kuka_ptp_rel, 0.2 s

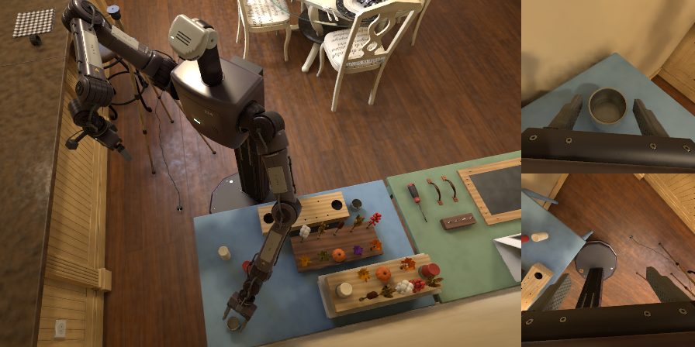R joints 160 35 -131 115 -75 51 156, 404 -185 576, 0 0 -100, 0 -100 0, 110. L joints 38 40 -82 42 7 -1 -96, 637 415 46, 77 0 -64, 0 -100 0, 74. Torso joints 908. Base. Camera 588 565 1486, -37 -27 -89, -55 84 -3

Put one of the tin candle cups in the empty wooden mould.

R: PTP_REL {A1 -0.02, A2 -0.01, A3 -0.04, A4 -0.05, A5 0.00, A6 -0.01, A7 -0.05}
L: PTP_REL {A1 0.08, A2 -0.37, A3 0.00, A4 -0.59, A5 -0.05, A6 0.21, A7 -0.01}
